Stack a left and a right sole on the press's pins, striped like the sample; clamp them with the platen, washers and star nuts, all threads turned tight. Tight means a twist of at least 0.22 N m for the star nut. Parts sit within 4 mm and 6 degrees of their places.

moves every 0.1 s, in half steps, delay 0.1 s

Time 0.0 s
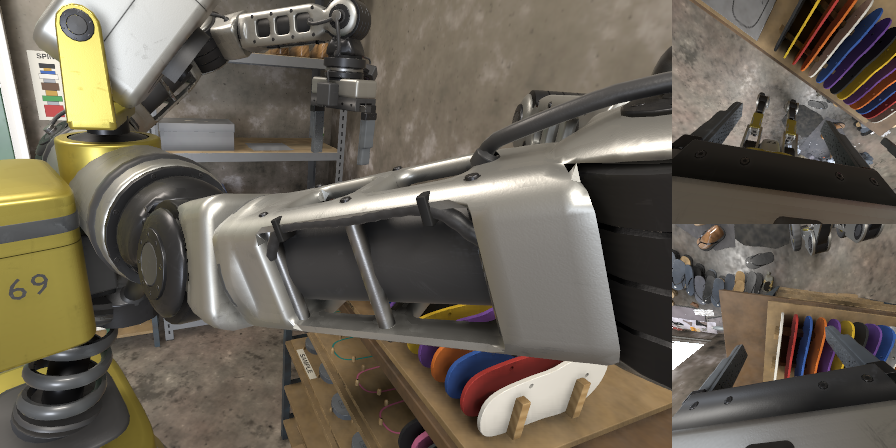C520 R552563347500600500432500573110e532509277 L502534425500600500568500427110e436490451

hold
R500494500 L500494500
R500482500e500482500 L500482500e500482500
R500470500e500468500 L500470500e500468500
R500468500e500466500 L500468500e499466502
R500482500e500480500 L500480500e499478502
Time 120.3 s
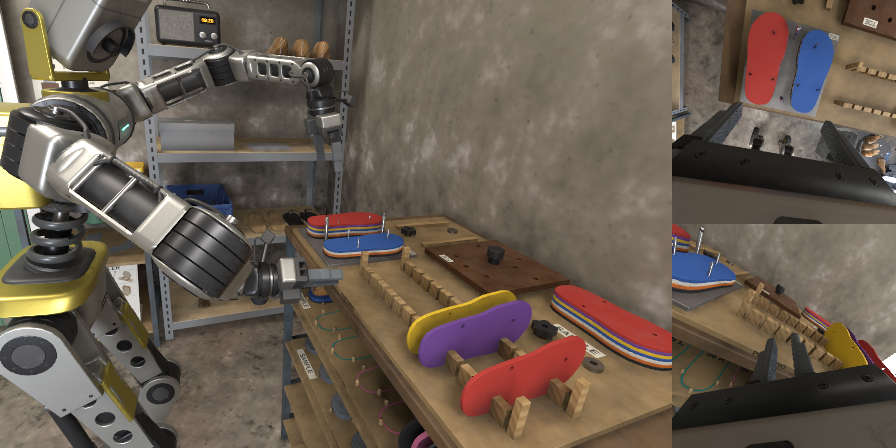C520 R508595427594507534529430435020e466550352 L498553495519598508538500408110e425498526

R532500422537500511500
R532500420536500513500
R532500420536500513500
R532500422537500511500
R533502423537500511500
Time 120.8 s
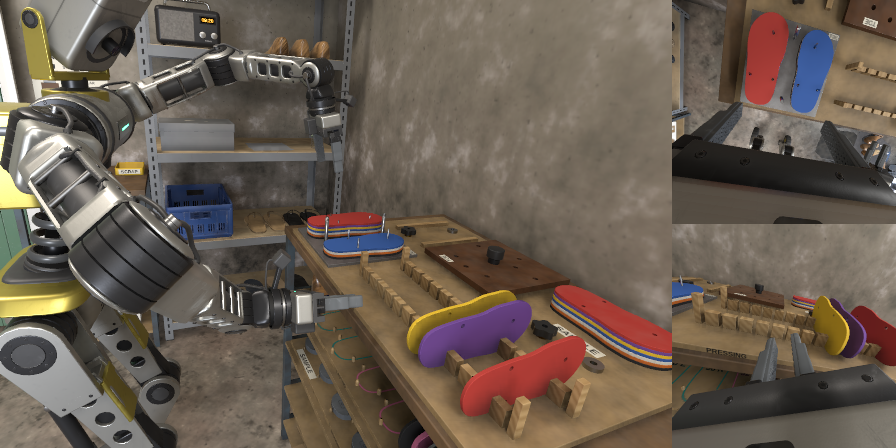C520 R518595403593505537536462415020e453543332 L498553495519598508538500408110e425498526

R537504425537500511500
R543506430534500512500
R551508441534500512500e497494496
R559510457529500510500
R563508480522500506500
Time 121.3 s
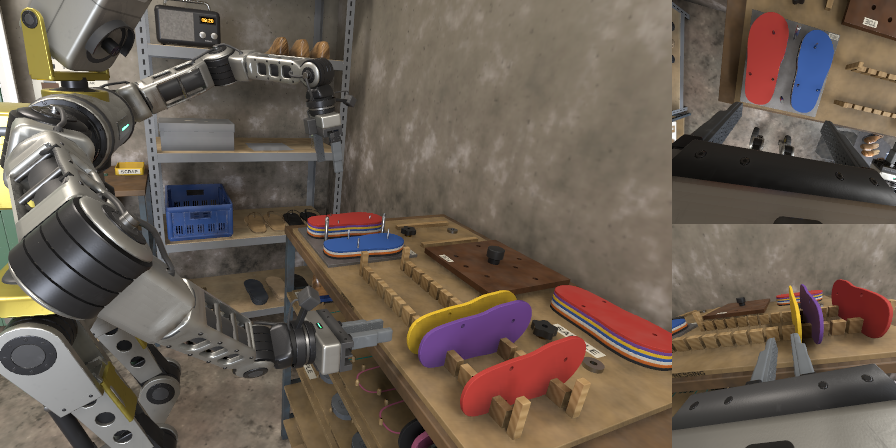C520 R528597387592503538538492408020e449541328 L498553495519598508538500408110e425498526

R561506499513502504500
R556504514
R543500517502500501500
R528500511
R515500505
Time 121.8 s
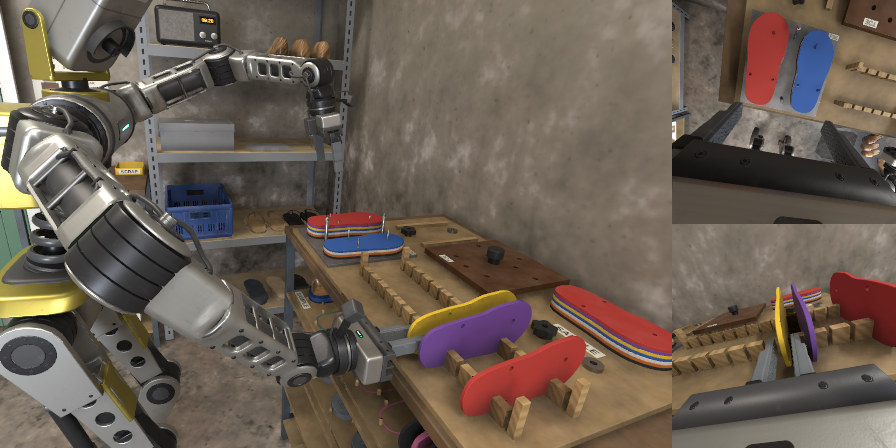C520 R543598388592502538538500408020e456544335 L498553495519598508538500408110e425498526

hold
R502500501
hold
hold
R500500500500500500480
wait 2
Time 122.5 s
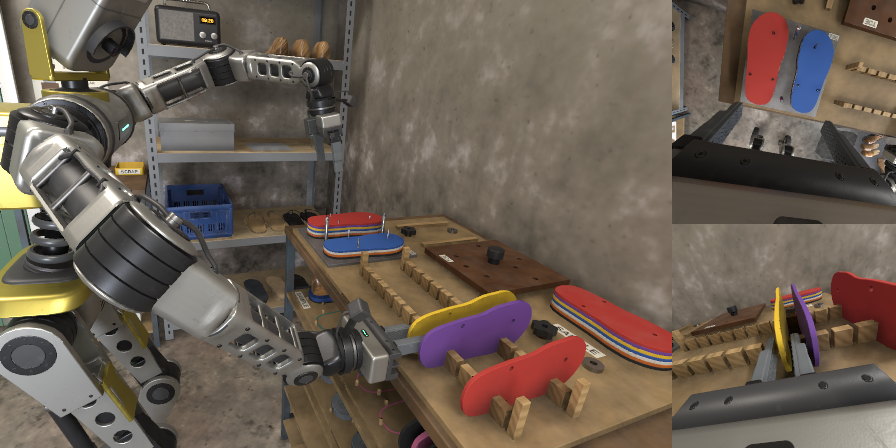C520 R544598389592502538538500408005e456544335 L498553495519598508538500408110e425498526

hold
R500494500
R500486500
R500466500
R498442499
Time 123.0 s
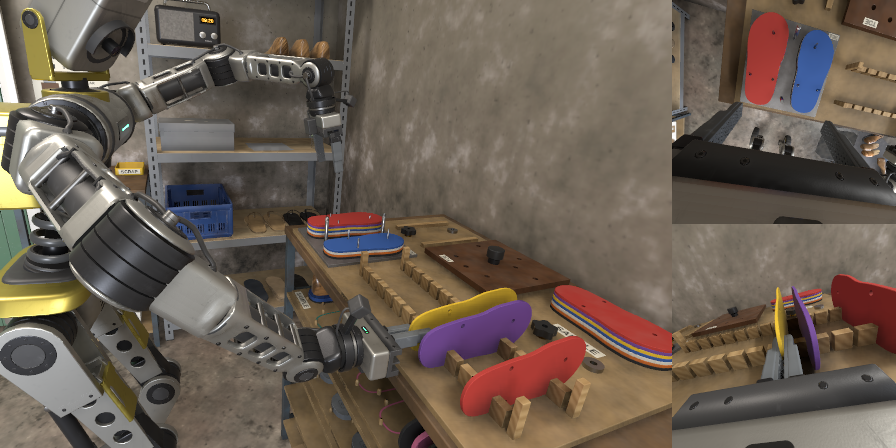C520 R544596389592503538538500408003e456543335 L498553495519598508538500408110e425499526

R497422505495500497500e477462471
R495414515489500495500e477460473
R487426531481500493500
R480450550473502491500
R474472567469502487500
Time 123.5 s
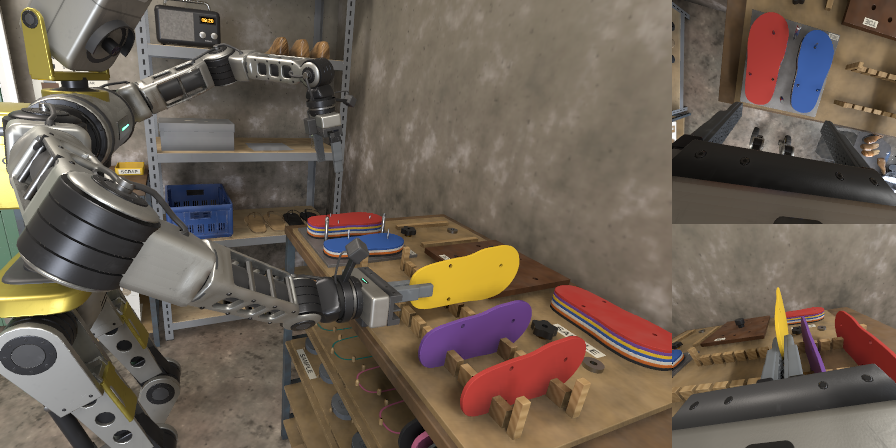C520 R541576395593503537537486408003e451534329 L498553495519598508538500408110e425498526

R470490579467500486500
R468500583464500487500
R466500583464502487500e547494550
R466500583464502487500
R468500584464502487500
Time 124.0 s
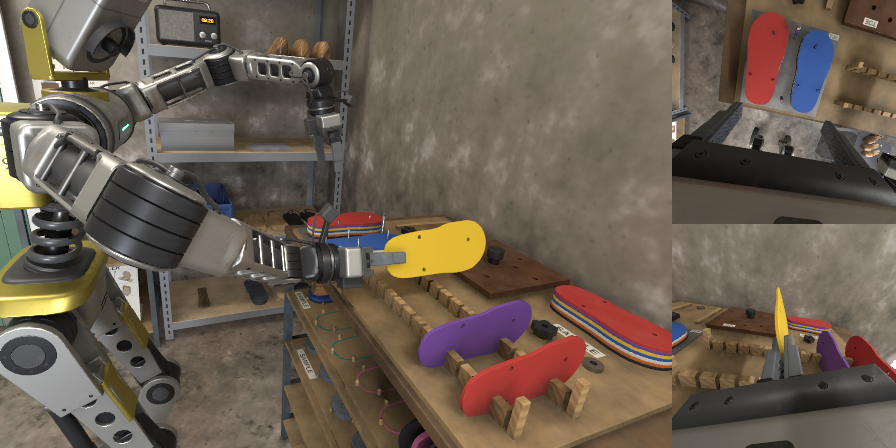C520 R533574417594504535532453418003e462534340 L498553495519598508538500408110e425498526

R468502584466500488500
R466502583466500488500
R466500583466502488500e541498580
R468500584464502487500
R468500584464502487500
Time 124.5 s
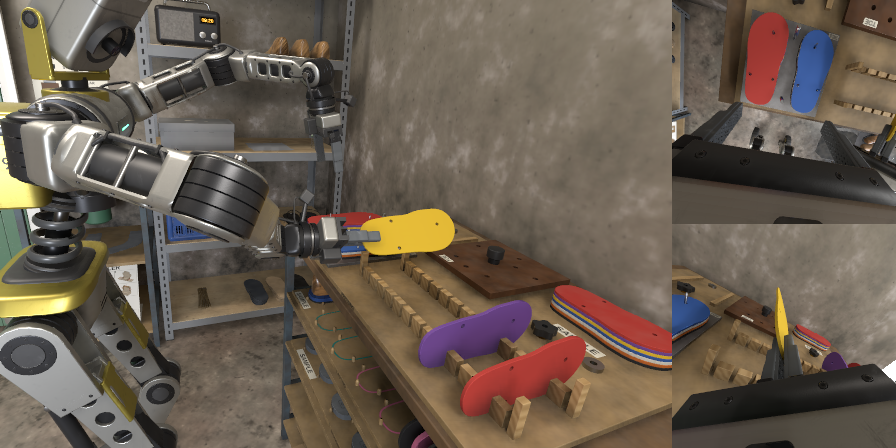C520 R524575439595504532524426437003e473534360 L498553495519598508538500408110e425498526

R467502582466500488500
R467502582466500488500
R468506583466502488500
R468512584466502488500e505504603
R466516583466500488500
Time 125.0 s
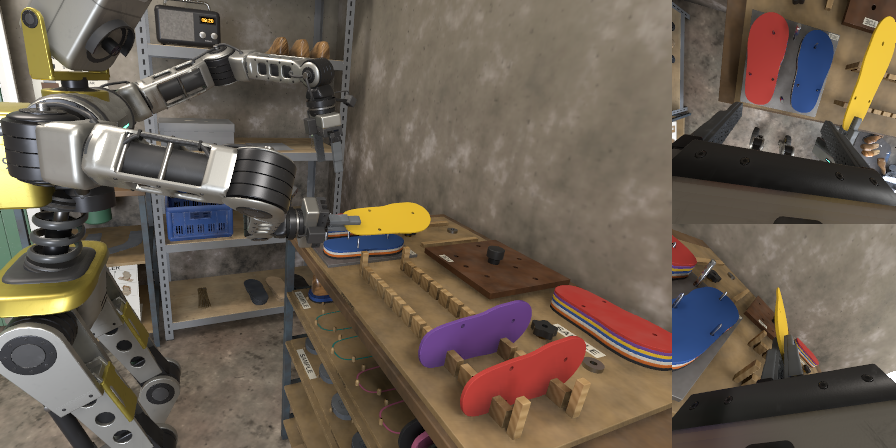C520 R515576462595503530514408465003e477536386 L498553495519598508538500408110e425498526

R469520576466500488500
R472530566466502488500
R478538554469502487500
R483546539472500489500
R491544522478500494500
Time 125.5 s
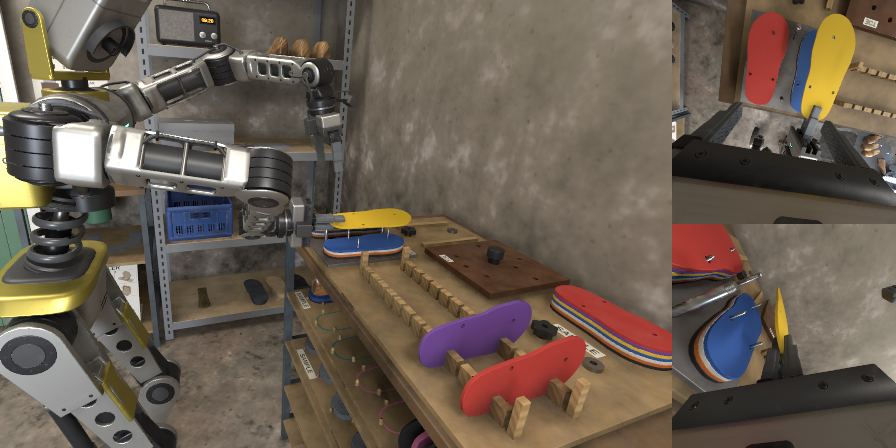C520 R508585478596500528502400494003e473542407 L498553495519598508538500408110e425498526

R495532511488500497500
R498518504495500497500
hold
hold
hold
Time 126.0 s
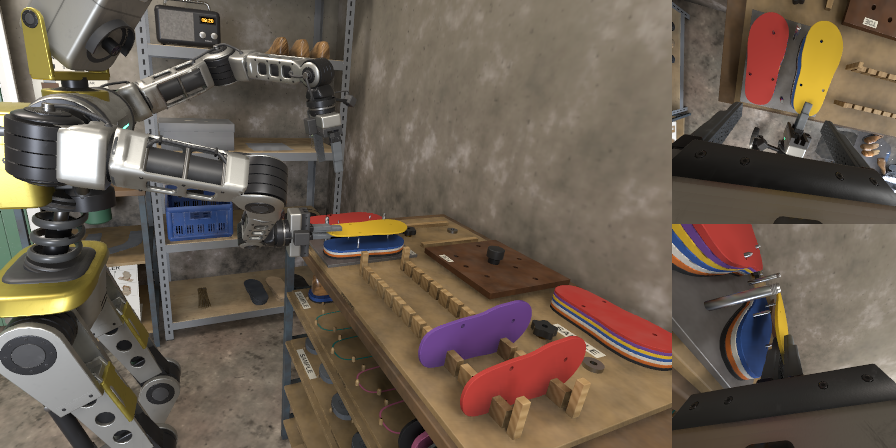C520 R508590480596500528500400500003e471545410 L498553495519598508538500408110e425498526

R499502502
R499504502
R499510502499498502500
R499514502
R499516502500500504500
R497514501499500506500
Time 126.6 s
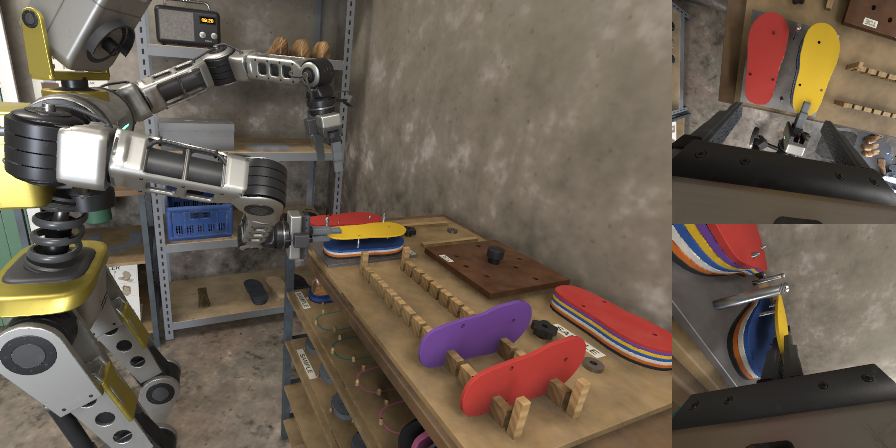C520 R508592480596501529501400500003e471545410 L498553495519598508538500408110e425498526

R498512499497500505500
R500510500497500505500
R502506501497500505500
R500504500498500504500
R500502500499500502500
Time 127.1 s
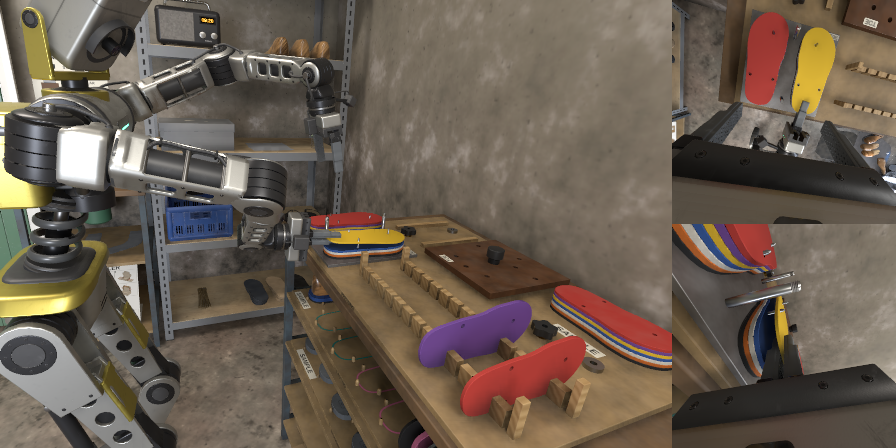C520 R507595480596507529506400502003e471546410 L498553495519598508538500408110e425498526

hold
hold
R500498500500500500510
R500498500500500500504
R498498499
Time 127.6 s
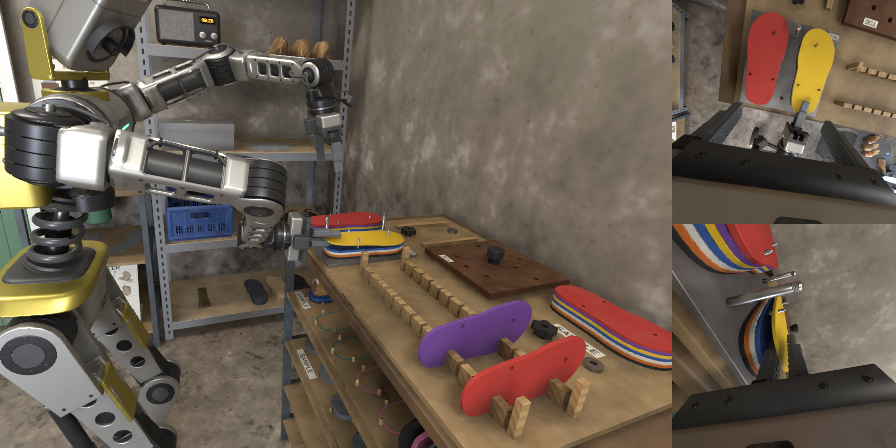C520 R507595480595508529507400503011e471546410 L498553495519598508538500408110e425498526

R491498496500500500508
R482494491
R465494481502500501500
R455494469506500501503
R457496452513500504500
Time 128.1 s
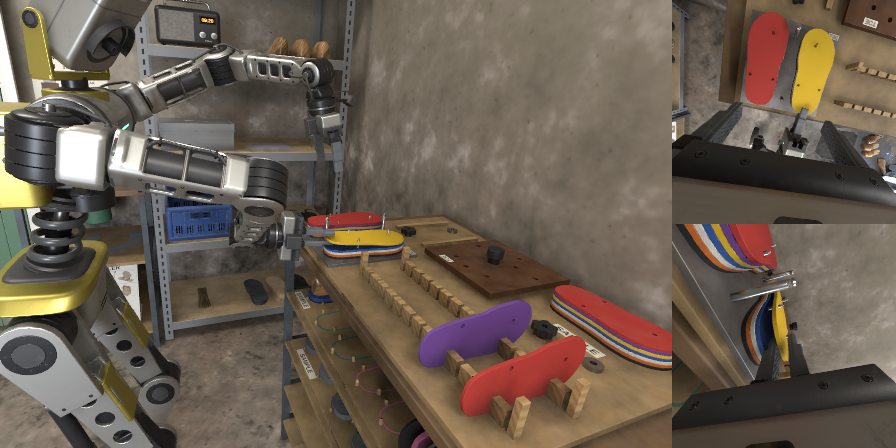C520 R501593476595508529508400501016e472545408 L498553495519598508538500408110e425498526

R469500436520500505504
R485502421527500509500e512524417
R500502413534500512500e506540383
R515500410537502511500e495540369
R525500412536500509500e490518379
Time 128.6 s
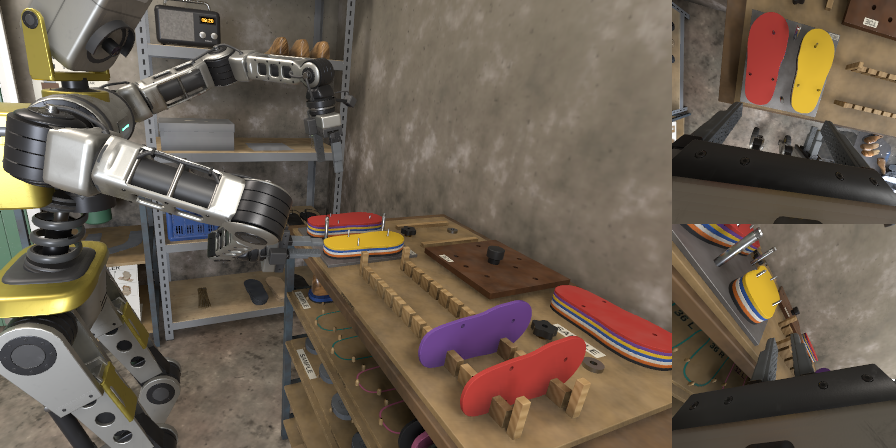C520 R498593455595509531517405475020e474552383 L498553495519598508538500408110e425498526

R531502415535500510500
R532504416537500511500
R535502415537500511500
R535502415535500510500
R535502415535500510500
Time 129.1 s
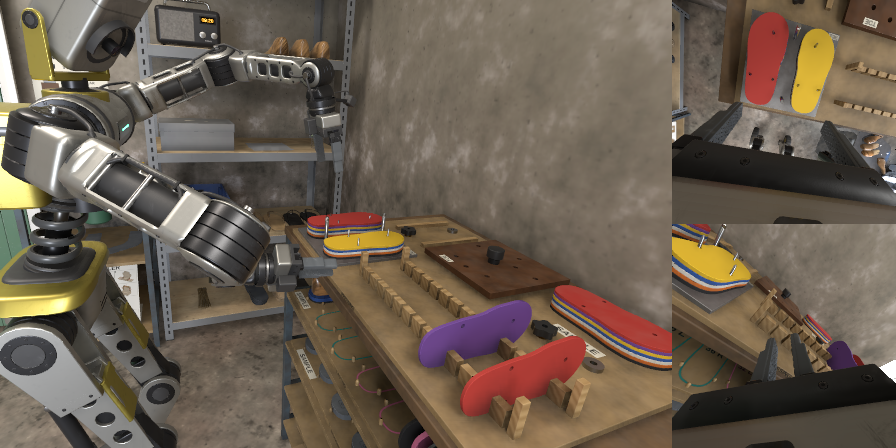C520 R506594432594507534526421445020e468549356 L498553495519598508538500408110e425499526

R533504414537500511500e451492409
R534504412536500513500e447488416
R534502412536500513500e452480430
R535500415537500511500e454478440
R535502415535500510500e458480450
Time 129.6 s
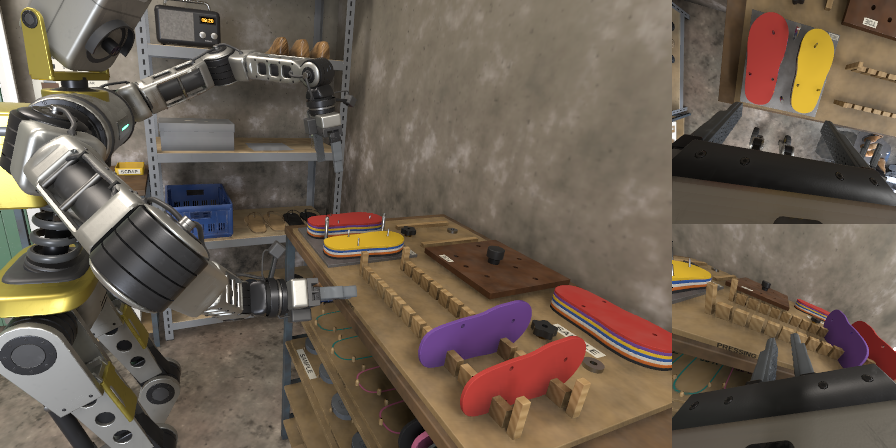C520 R515595409593506536534447422020e455544335 L498553495519598508538500408110e425499526

R533502414537500511500
R532502416537500511500
R536504417537500511500
R541506420536500513500
R550508429534502512500
